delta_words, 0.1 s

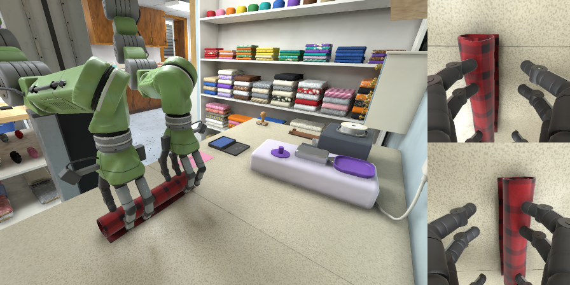R -176 303 324, 0 100 0, -76 0 65, 56, tips 18 -36 146, 18 36 146, -18 36 146, -18 -36 147. L -79 302 437, 0 100 0, 76 0 -65, 55, tips 19 35 146, 18 -36 147, -18 -36 147, -18 36 147. Base. Camera 358, 1 41 91, 100 -1 0

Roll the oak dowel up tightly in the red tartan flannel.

R right 12 near 11 tipnear 1 tipright 1 close 1t500500500i500499500m500499500r500500499 L right 12 down 1 near 10 tipnear 1 tipright 1 close 1t500501500i500501499m500501500r500500500 B500500500
